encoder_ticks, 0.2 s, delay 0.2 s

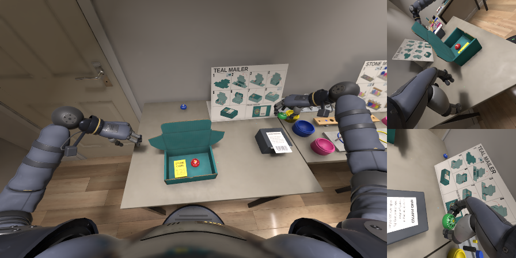R joints 34 52 -10 76 77 -80 -57, 576 -450 128, 11 -9 -99, 63 78 0, 36, tips 15 20 124, 23 71 125, 7 71 125, -10 40 59, -21 40 53. L joints 8 50 0 116 85 -88 -58, 417 281 114, 14 1 -99, -11 99 -1, 58, tips 15 -10 125, 24 -83 125, 6 -83 125, -10 -40 66, -22 -39 60. Torso joints 701. Base. Head 0 53. Camera 125 0 605, 60 0 -80, 0 -100 0
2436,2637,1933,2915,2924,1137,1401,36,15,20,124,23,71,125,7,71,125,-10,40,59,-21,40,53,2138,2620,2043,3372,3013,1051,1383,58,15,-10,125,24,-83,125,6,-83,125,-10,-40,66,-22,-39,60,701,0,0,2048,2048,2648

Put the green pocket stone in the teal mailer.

2277,2683,1993,3154,2979,1133,1485,21,17,42,119,22,62,123,5,61,122,-10,41,56,-21,41,51,2138,2620,2043,3372,3014,1052,1383,58,15,-11,125,24,-84,125,6,-83,125,-10,-40,65,-21,-39,60,701,0,0,2048,2049,2648
